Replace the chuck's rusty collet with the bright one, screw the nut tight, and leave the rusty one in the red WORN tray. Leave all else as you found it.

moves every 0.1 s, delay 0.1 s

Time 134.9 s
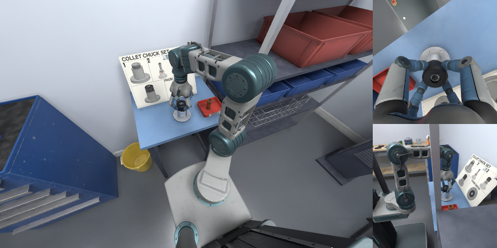C554 R494626373500600500449500586050t500466656i535500657m500535657r466500657e540547319

R499500499500559500500i456501473r544501473
R499500499499558500500i456501473r544501473
R499501499499558500500i456501473r544501473e497500500
R499500499500559500500i456501473r544501473
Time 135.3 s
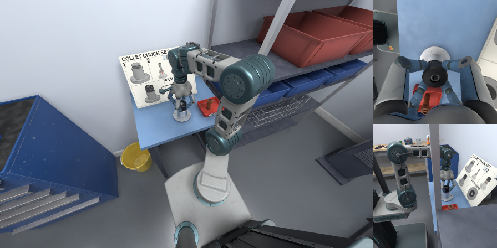C554 R494626373500600500534500594050t500466656i535500657m500535657r466500657e538547318

R499500500500559500500i456501473r544501473
R499501500500559501500i456501473r544501473
R499500500500559501500i456501473r544501473
R499501500500558500500t500521491i465501482m500464482r535501482
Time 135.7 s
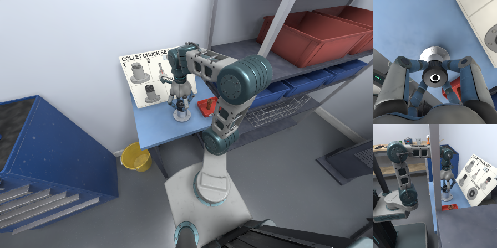C554 R494626373500600500594500534050t500466656i535500657m500535657r466500657e536547317

R499501501500558500500t500507498i487500496m500487496r513500496e496500498
R500501501500555501500t500499500i501500500m500501500r499500500
R500501501500535501500t500497500i503500500m500503500r497500500
R499501500500509500500t500496500i505500500m500505500r495500500
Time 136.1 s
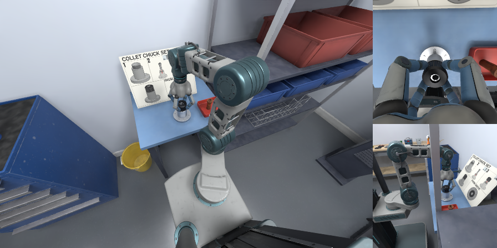C554 R494626373500600500587500452052t500464657i536500657m500536657r465500657e534547315

R500501500500477500500
R500500500500452500500
R500499501500441500500t500498500m500502500r497500500
R500499500500439500500t500498501i501500500
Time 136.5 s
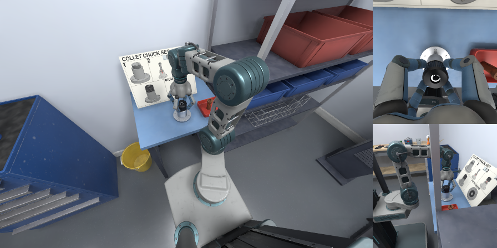C554 R494627373500600500597500474061t500461657i541500657m500540657r460500657e535547316

R501500500500440501500t500498501i501500500
R501500500500440501500i501500500m500501500
R500500500500440500500t500499500i501500500
R499500500500440500500
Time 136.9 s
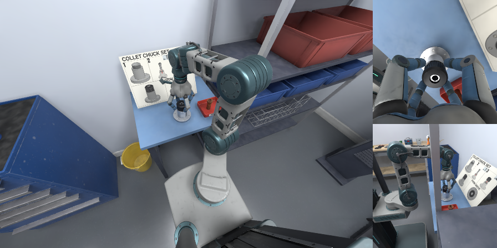C554 R494626373500600500580500560064t500458658i542500657m500542657r458500657e537547317

R500500500500440500500
R500499500500440500500
R500499500500440500500
R500500500500440500500
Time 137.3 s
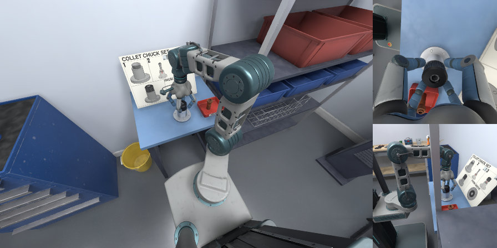C554 R494626373500600500503500600065t500458657i542500657m500542657r458500657e538547318

R501500500500440500500
R500500500500440500500e506501504
R500500500500440500500
R501500500500440500500
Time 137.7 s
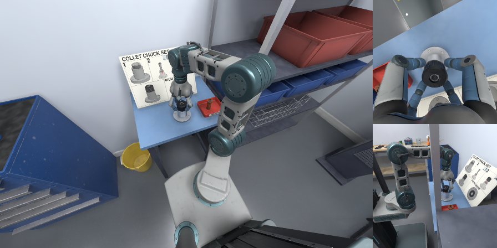C554 R494626373500600500424500565065t500458657i542500657m500542657r458500657e540547320

R500499500500440500500
R500499500500440500500
R500500500500440500500
R500500500500440500500
